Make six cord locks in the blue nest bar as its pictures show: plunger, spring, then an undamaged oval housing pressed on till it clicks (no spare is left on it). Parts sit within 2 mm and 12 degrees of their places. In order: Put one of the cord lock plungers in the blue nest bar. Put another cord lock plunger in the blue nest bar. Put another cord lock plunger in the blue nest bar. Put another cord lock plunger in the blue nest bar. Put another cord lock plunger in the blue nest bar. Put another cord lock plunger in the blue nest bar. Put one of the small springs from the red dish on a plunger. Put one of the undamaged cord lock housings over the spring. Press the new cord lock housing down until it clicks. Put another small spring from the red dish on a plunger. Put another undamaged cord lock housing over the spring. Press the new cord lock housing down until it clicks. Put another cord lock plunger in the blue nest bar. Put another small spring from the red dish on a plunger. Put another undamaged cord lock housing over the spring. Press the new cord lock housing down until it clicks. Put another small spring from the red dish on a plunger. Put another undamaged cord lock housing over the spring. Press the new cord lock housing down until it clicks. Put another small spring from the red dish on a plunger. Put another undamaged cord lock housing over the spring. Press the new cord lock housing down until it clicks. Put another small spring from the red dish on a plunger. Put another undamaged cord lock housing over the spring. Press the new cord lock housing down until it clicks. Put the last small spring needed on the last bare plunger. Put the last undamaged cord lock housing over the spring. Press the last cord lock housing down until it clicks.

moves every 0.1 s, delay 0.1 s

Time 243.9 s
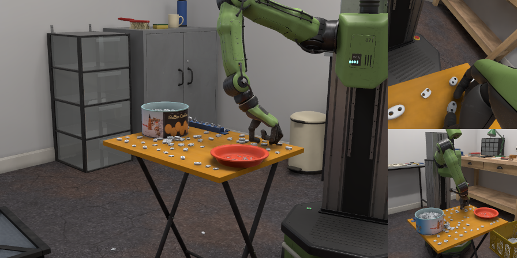C513 R558609643495600505598506481015t517526607i517568608m507543574r490540566e533494670

hold
hold
hold
R500500501t500505500i500495500
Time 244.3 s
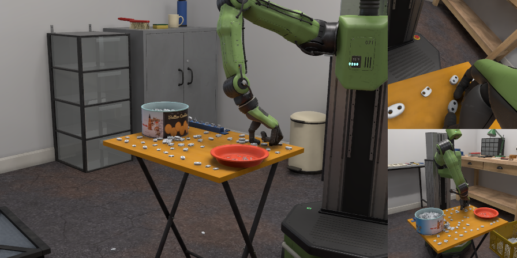C513 R558610643495600505598506481015t517526607i517568608m507543574r490540566e533495670

Rt501505500
R500500500i501495500
hold
Rt500501498i501496498
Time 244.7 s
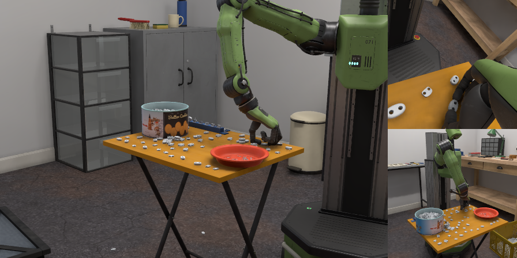C513 R558610643495600505598506481009t518530607i518564608m507543574r490540566e533495670

Rm500500499r500500498
Rt500503498i500495498m500500498
Rt500504499m500500497r500500497
Rt500505498i501495498m500500497r500501498
